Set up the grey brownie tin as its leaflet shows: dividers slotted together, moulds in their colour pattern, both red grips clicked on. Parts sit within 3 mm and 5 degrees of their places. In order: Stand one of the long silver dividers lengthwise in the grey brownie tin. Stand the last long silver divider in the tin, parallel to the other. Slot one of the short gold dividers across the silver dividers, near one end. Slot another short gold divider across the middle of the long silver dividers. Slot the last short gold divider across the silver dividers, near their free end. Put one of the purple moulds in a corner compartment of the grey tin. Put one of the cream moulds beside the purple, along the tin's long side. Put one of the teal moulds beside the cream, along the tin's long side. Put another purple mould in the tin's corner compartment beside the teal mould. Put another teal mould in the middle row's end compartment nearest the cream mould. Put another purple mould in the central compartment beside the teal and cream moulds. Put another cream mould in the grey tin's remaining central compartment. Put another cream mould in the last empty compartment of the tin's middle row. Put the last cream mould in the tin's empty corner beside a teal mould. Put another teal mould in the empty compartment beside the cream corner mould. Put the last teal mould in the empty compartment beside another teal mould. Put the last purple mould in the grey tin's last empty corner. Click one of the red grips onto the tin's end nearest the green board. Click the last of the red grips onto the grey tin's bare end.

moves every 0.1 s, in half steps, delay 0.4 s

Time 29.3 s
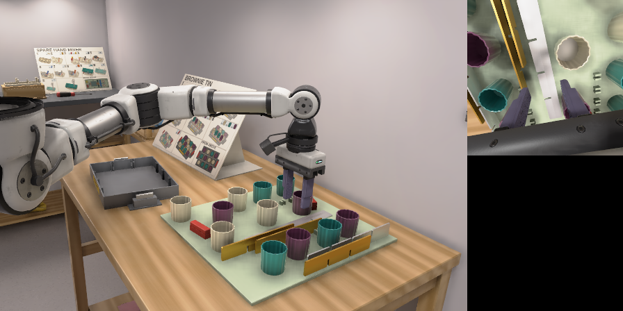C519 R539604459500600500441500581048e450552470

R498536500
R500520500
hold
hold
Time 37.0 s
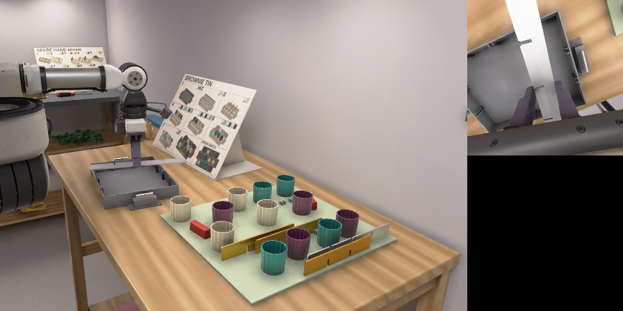C519 R434599503500600500537500407031e359541454

R500500500502500500500
hold
hold
hold
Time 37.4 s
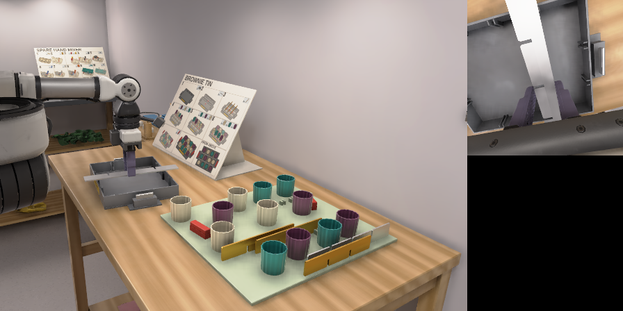C519 R431606504500600500544500410031e358544453

R502504500
R504508500
R506510499
R506510499
R504510498
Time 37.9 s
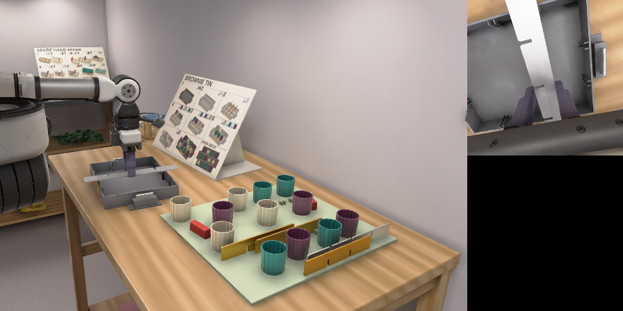C519 R431606504500600501544501410031e357544453

R504510498
R504510500
R502510500
R500510500
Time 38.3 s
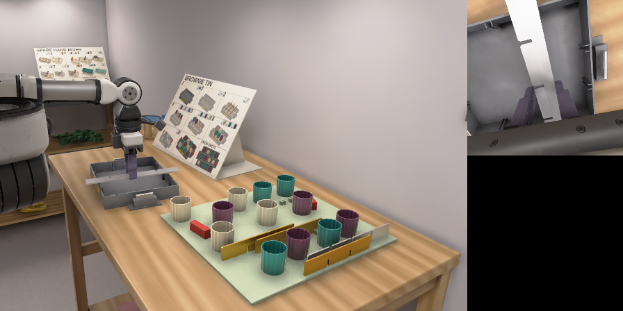C519 R433608504500600501544501410031e358545454

R500508500
R500506500
R500500500
hold
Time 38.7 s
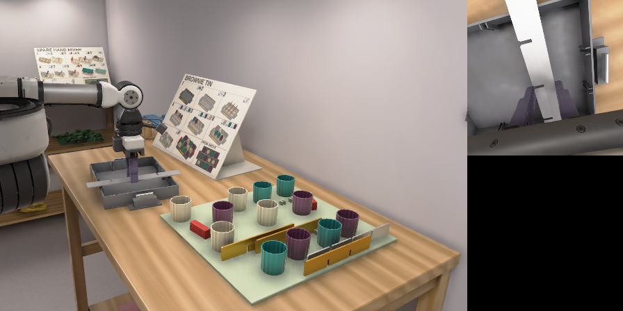C519 R433610504500600501544501410031e358546454

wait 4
R498500500500500500513
hold
hold
R500500502
hold
hold
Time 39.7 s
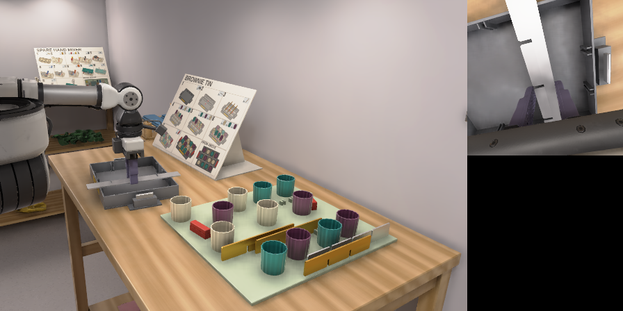C519 R433611504500600501544501410031e358546454

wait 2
R500480500
R500460500500500500503
R502448502494500497500
R502448504483500494507
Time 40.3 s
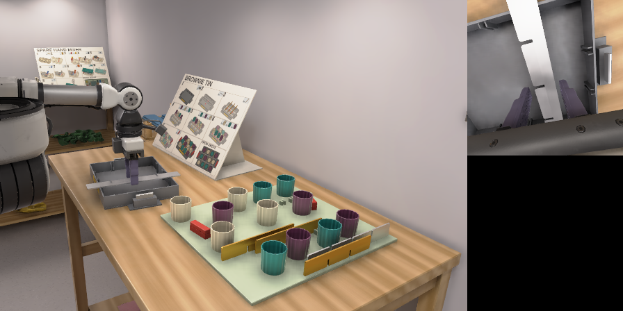C519 R433611504500600501544501410044e358546454

R505462507474500489500
R505482509470498486505
R503494512468498484500
R503496512466500484504
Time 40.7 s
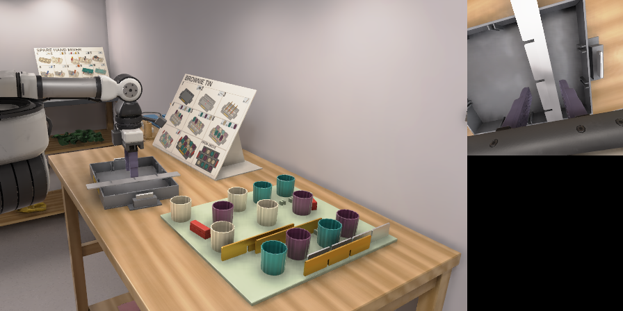C519 R433603504501600497544497410051e359543454

R503494510466500484500
R505494509468500484505
R505494509468500484500
R503494510466500484504e533520522
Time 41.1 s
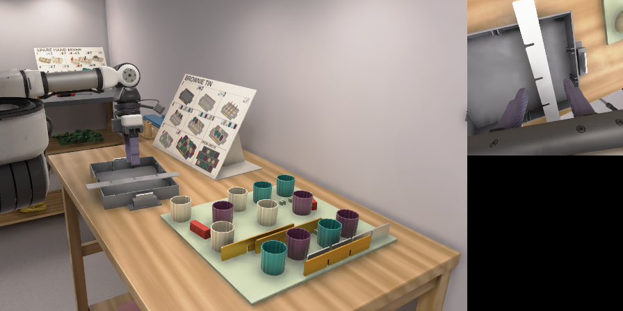C519 R434598506512596475543473414060e363548459

R503494510466500484500e537504522
R503494510470500486500e537498520
R508512499481498490500
R510532485489498495500
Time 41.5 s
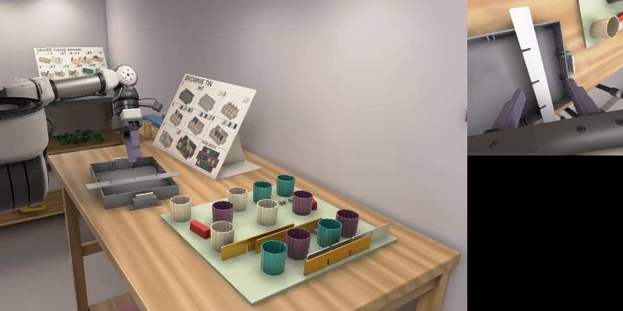C519 R435597508523585453538447424069e370554464

R511538478494500499500
R509534479
R509530479
R510524481
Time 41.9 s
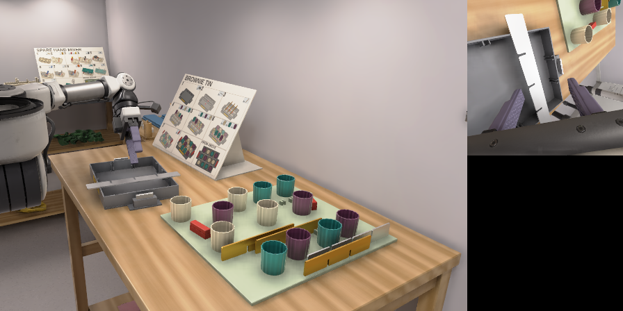C519 R436598509531572438532431436069e374556467

R508520481
R508518485
R505510491
R502504496
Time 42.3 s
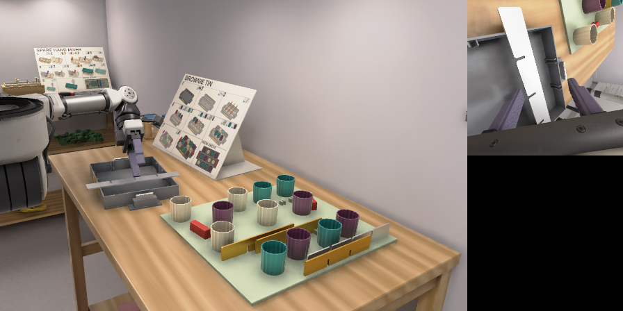C519 R438605504531571436532429437069e372559466

hold
R500500500500500500460
R500500502500500500460
R500500502500500500460
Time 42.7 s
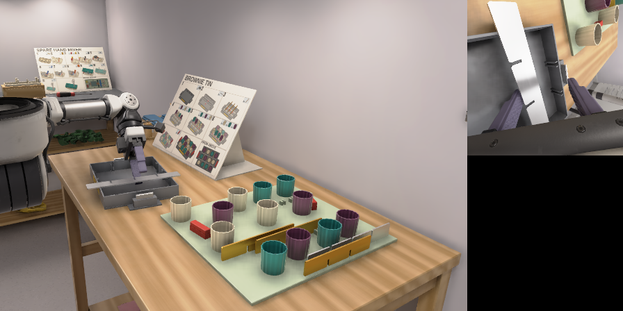C519 R439608502531571436532429437069e370561465

R500500500500500500460
R500498500500500500460
R500498500502500498464
R500500500
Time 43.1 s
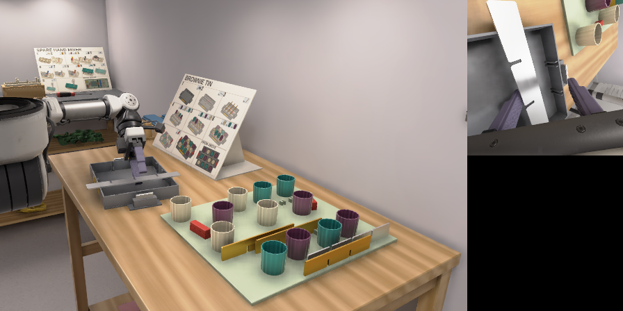C519 R439608502531571437532429437058e371561465

R500500500500500500500
R500500500
hold
hold
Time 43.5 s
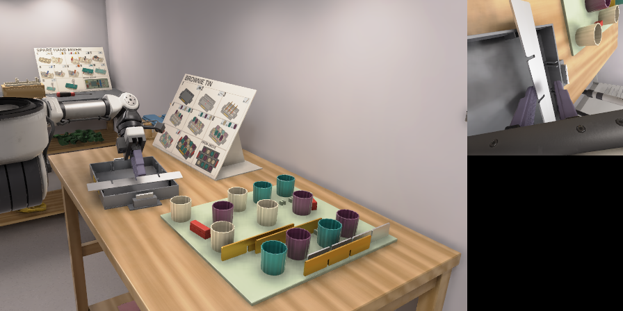C519 R439608502531571437531430436015e370561465

hold
R500488502
R500468502502498504500
R498454504503494508500
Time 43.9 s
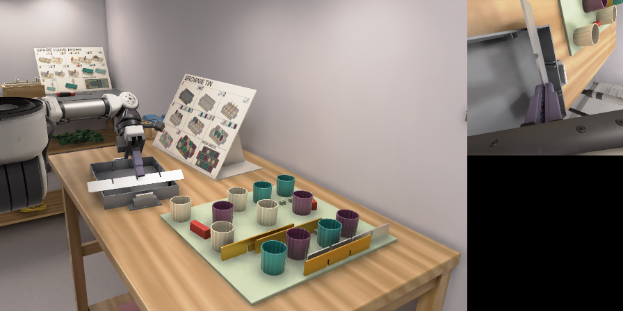C519 R439607502532570436531429437003e370561465

R497450506502488514500
R497464512502482520500
R498482514505478526500
R496496515507474527500
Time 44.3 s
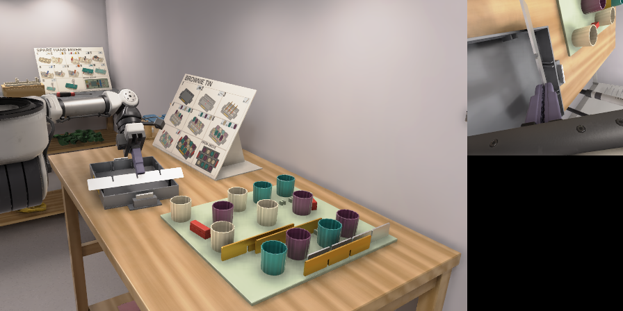C519 R440603502531572437533430436002e370557465

R496498517507474525500
R496500517507472523500
R496500517507472523500
R496500517509472525500
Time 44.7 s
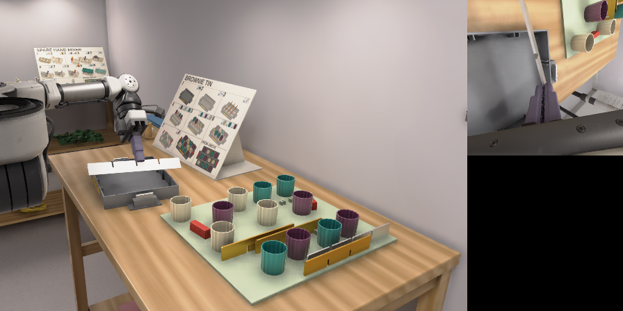C519 R439597505527578444552439440002e371549464

R496498517509472523500
R496498517509470521500e505462491
R496500517511470521500
R496500517511470521500
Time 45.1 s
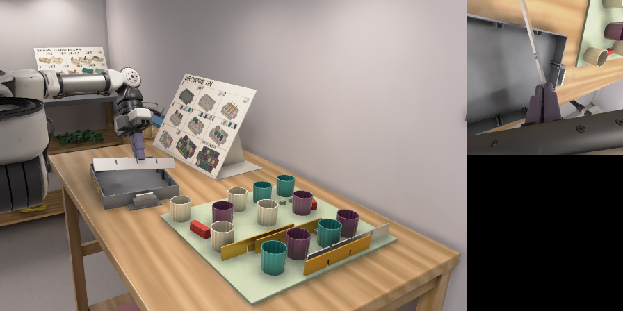C519 R438597508523585453573453451002e371542463

R496498517510470519500
R496498517510470517500e501480494
R496498517512468517500e496494497
R496498517512468517500e498494496
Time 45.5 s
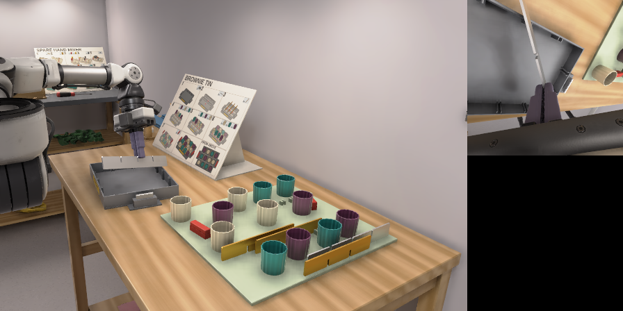C519 R437597511518592464589469466002e373535461

R496498517512468515500e498496496
R496498515512468515500e496502498
R496498517514468514500e498496498
R498498516514468512500e498500498
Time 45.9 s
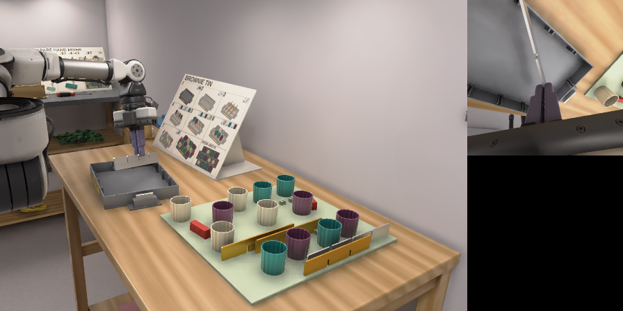C519 R436596516512596476598485489002e372532460

R498498516513468510500e498500498
R496498517513468510500e496500497
R496500517515468510500e496506500
R498514514515468508500e494510501
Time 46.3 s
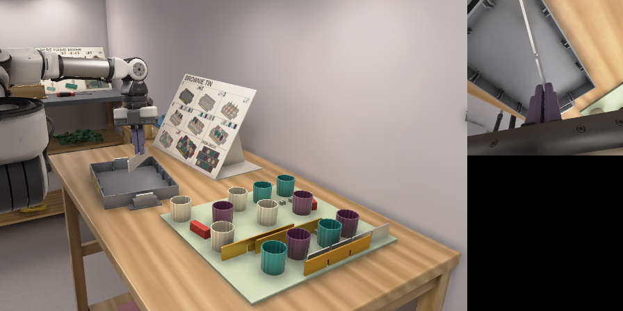C519 R436596519506599486599495509002e372532460

R496528515515470506500
R497536510511480505500
R498536504504490503500
R500524500
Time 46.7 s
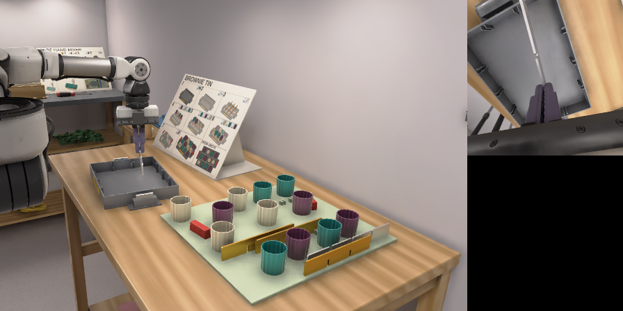C519 R435596522501600498595500532002e371533460

hold
hold
hold
R500496500
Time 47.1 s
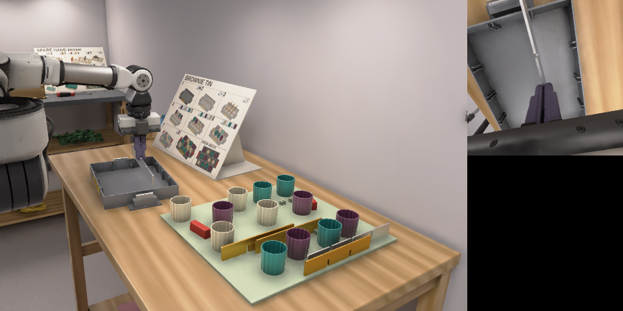C519 R435604524497600504590501544002e371534460

R502492498
R502494498
R502502498
R500510500
R500512500
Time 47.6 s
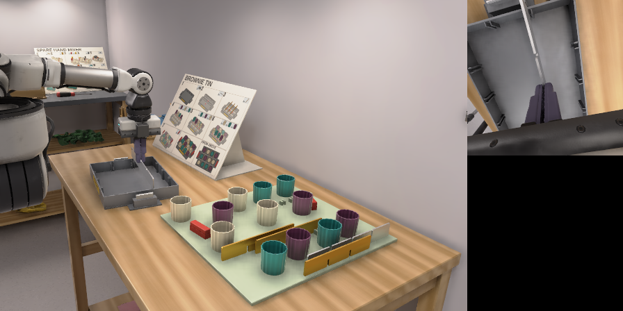C519 R435604524497600504590501544002e371534460

R502508498
R502506496
R502506498
R500510500498500498500
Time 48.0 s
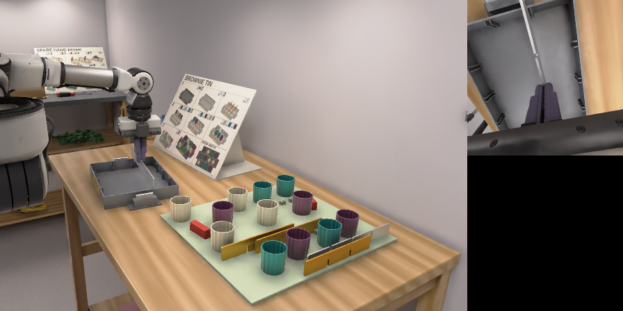C519 R435604523497600503590501544002e371534460

R500512500
R500512500498500498500
R500510500498500498500
R500510502496500498500
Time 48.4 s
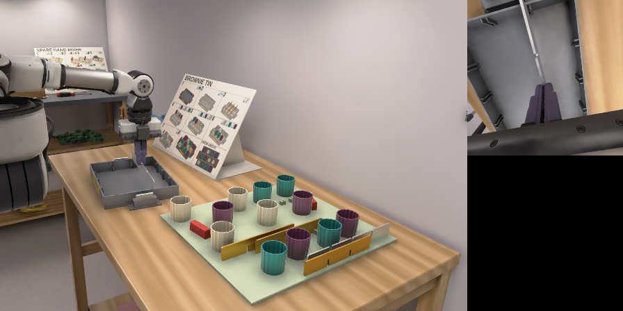C519 R435606523498600503590501544002e371535461

R500510502
R498512500
R498512498
R500510500
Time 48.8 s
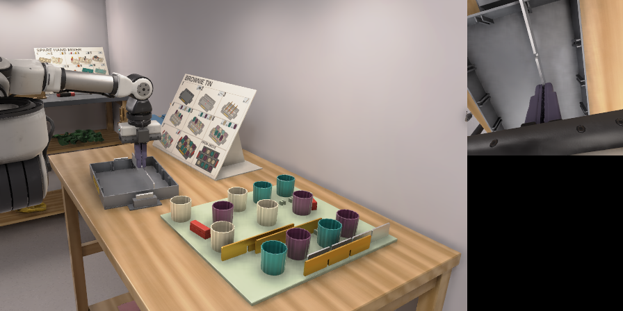C519 R435608523499600501590500544002e371537461

R500510500
R500512500
R500512500
R500512500
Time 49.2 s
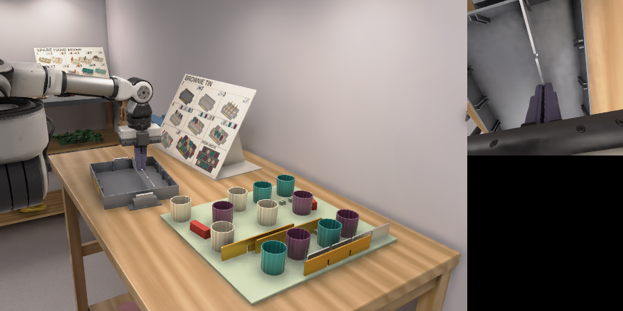C519 R435611523499600500590500544002e371538462

hold
R500500500500500500500
hold
hold
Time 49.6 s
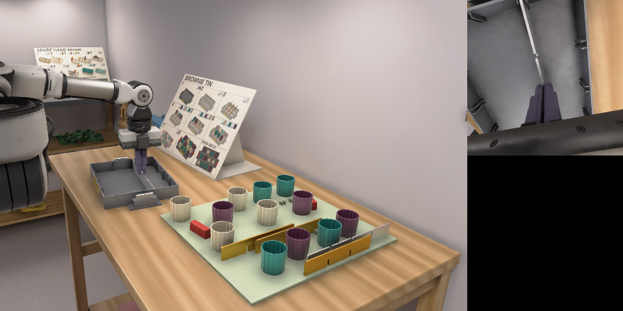C519 R435613523499600500590500544002e371539462

hold
hold
hold
R500500500500500500511
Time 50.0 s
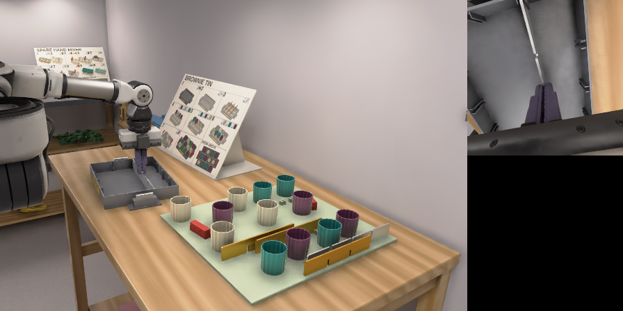C519 R435613523500600500590500544002e371539462

hold
hold
hold
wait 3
R500478500
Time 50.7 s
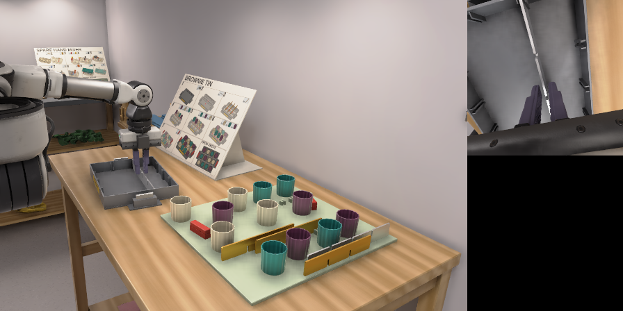C519 R435613523500600500590500544013e371539462

R504454498
R521432487500506500500
R545428476502512500500
R572448461502520498500
R589474451502526498500
R600492444502528498500
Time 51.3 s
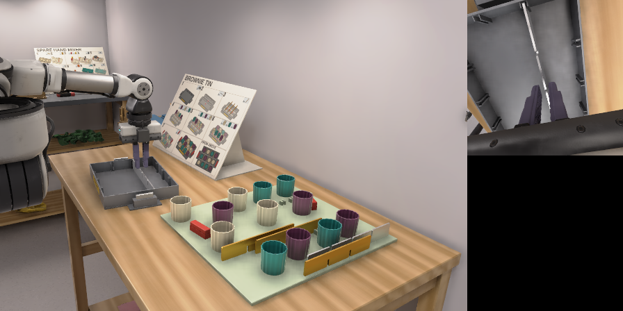C519 R437604522500600500590500543013e372535461

R602498443502528496500
R600500444502528496500
R600502446502528498500
R600502444504528498500
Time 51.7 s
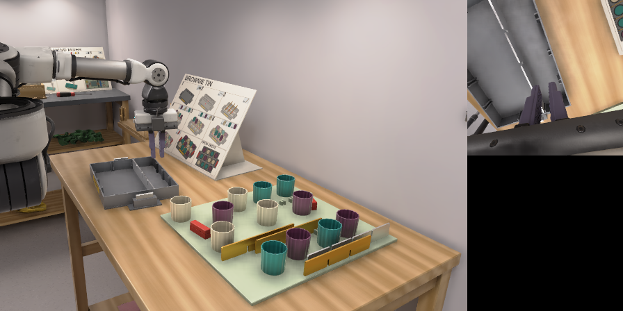C519 R454597513501600502596499527013e378531463

R600500444503528496500
R600500444503530496500
R600500446504530498500
R600500446504528498500
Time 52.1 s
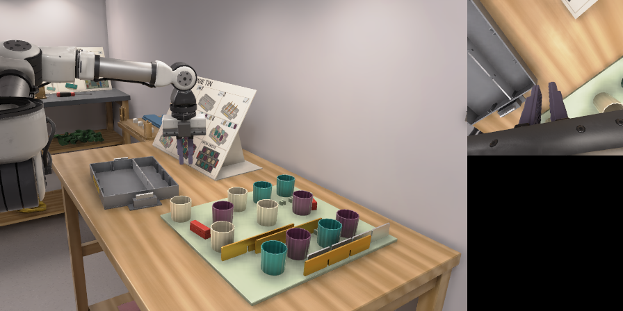C519 R476597501503600504600496506013e389530467

R600500444504528498500
R600500444504528498500
R600500446506528497500
R600500446506528497500
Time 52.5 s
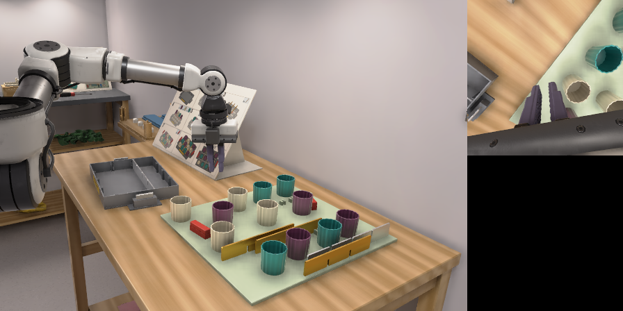C519 R497597489506600505599494485013e405530471

R598500444506528497500
R598500444506528497500
R600500444506528497500
R600500444506528497500
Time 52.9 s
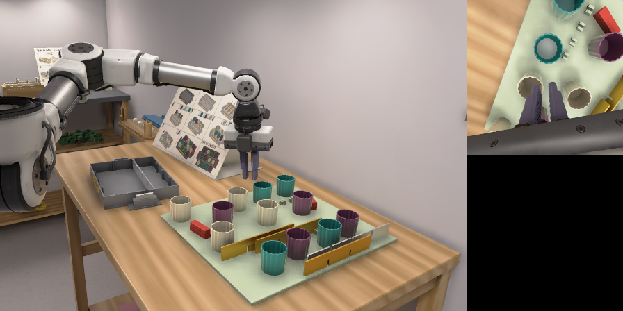C519 R518597477509599507593494464013e423531472

R600500446506528499503
R600500446506528499500
R600500444506528497500
R600500444506528497500
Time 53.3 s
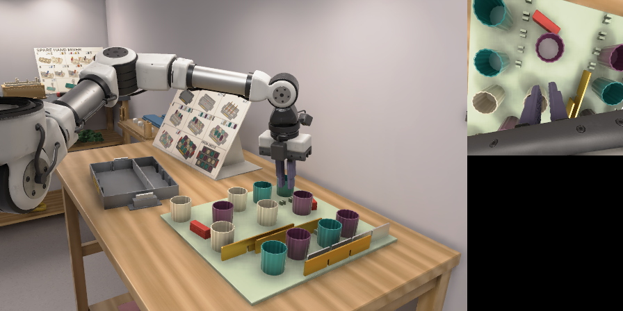C519 R539597465512599509584495446013e443533469

R598500446508528499500
R592508448508526499500
R583516454506524497500
R561524468504518498500
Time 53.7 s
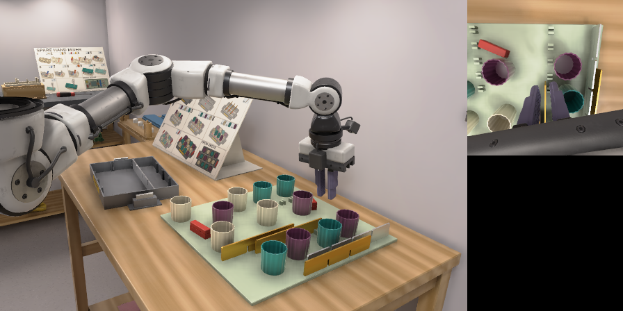C519 R561597453514599510571497429016e463537460

R534530484504510498500
R513522494
hold
hold
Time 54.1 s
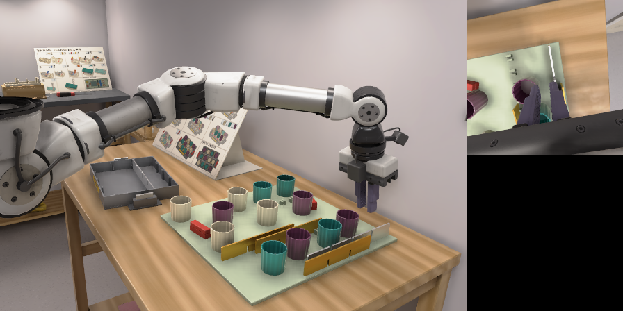C519 R578600443516598511557500418016e479541449

hold
R498516500
R498534500
R498544500
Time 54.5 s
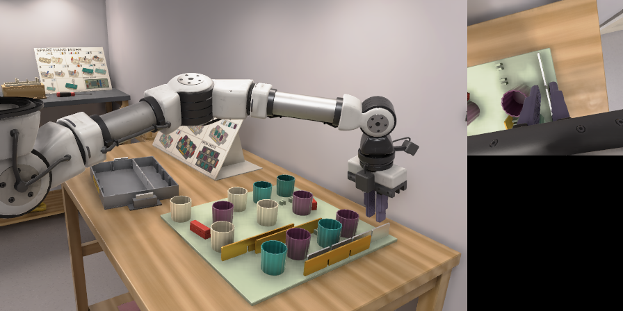C519 R579603443517598512556500417016e480543448

R498542502
R498534502
R500528500500500500484
R500516498
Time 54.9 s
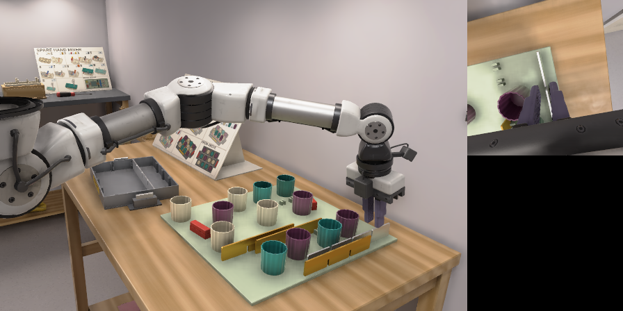C519 R579609443517598512556500417016e480545449

R500506498
R500502500
hold
hold
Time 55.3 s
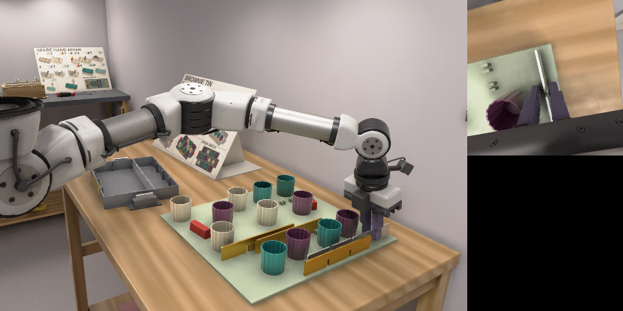C519 R579615443517598512556500417016e480548449

hold
hold
R500478500
R500454500
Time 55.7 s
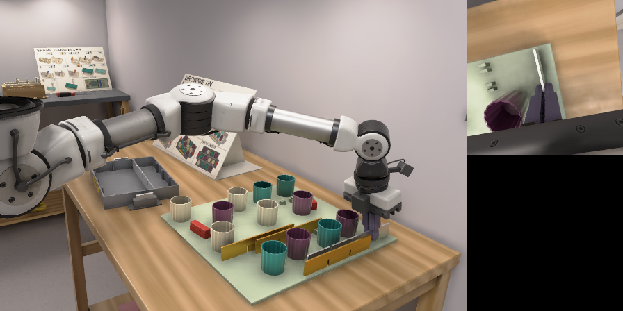C519 R579615443517598512556500417003e480548449

R500432500
R496426502498502500500
R475430511498508502500
R450442518498516502500
R425460529498524504500
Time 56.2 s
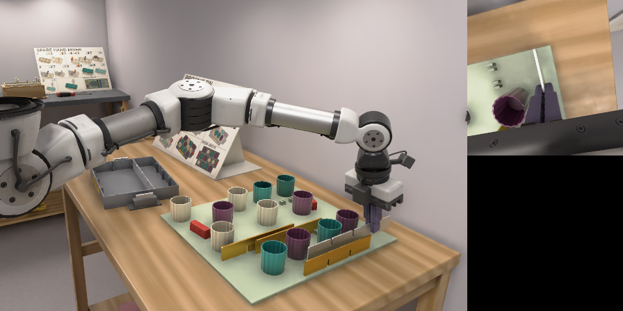C519 R579607443517598512556500417003e480544449

R407478533499530506500
R396494539499534506500
R392498539497536504500
R392498539497536504500
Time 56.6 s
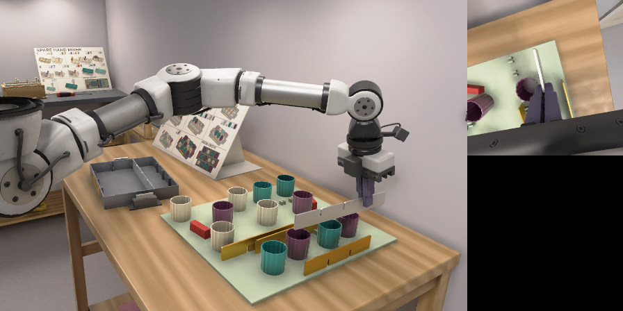C519 R569594446517598509547500412003e470537455

R392500539497534504500
R392502539497534504500e396512537
R392500539498536504500e395518531
R392500539498536502500e394518523
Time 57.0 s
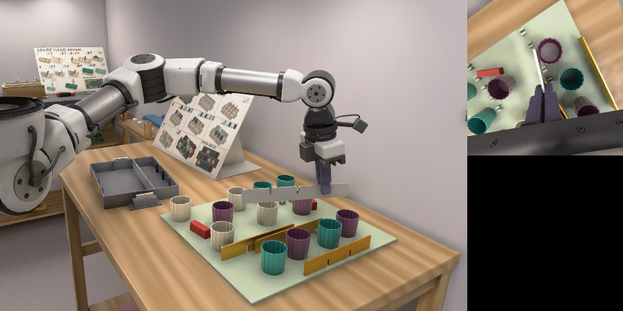C519 R547593455517598505523501403003e449535467

R392500541496536502500e395516515
R392500541496536502500
R392500539496536502500
R392500539498534502500
